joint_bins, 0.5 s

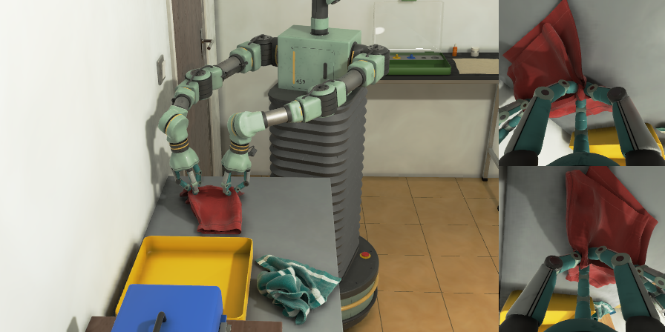R joints 86 20 -94 37 -108 100 57, 658 -226 879, -6 18 -98, -30 94 19, 5, tips 0 -2 146, 11 10 146, -11 11 145. L joints 85 -9 -94 40 -112 88 130, 618 -102 879, 5 -18 -98, -29 94 -18, 6, tips 0 8 145, 10 -8 146, -10 -8 145. Torso joints 353. Base. Camera 2282 703 1891, -82 -36 -45, -39 92 -2

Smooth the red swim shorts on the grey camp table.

126 126 127 123 130 125 126 60 128 128 128 128 128 128 128 128 128 125 127 127 125 128 125 127 52 128 128 128 128 128 128 128 128 128 140 128 128 128
